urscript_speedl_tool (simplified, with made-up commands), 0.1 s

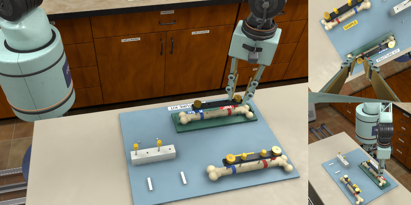R 286 663 698, 0 100 1, -91 0 41, 33. Base. Camera 775, 1 71 70, 100 -1 0

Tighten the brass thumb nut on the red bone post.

speedl(in_tool([0.000, 0.000, 0.000, 0.00, 0.00, 0.00]), a=5)
rq_move(207)
set_base([0.000, 0.000, 0.00])
